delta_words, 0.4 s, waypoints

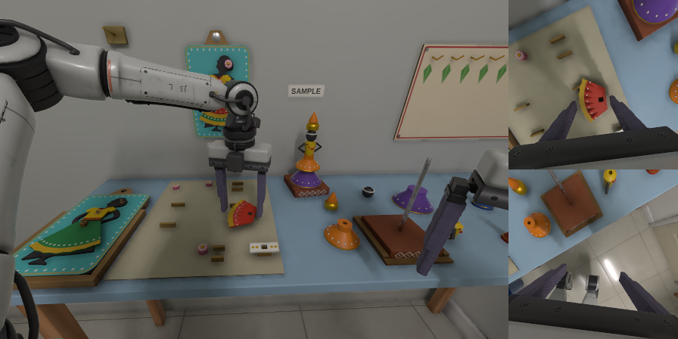R 294 239 152, 0 100 0, 81 0 -59, 128. L -31 302 401, 0 100 1, 98 0 -22, 79. Base. Head 36 26. Camera 334, 0 44 90, 100 0 0

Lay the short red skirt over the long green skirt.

R up 1 L down 8 tipright 1
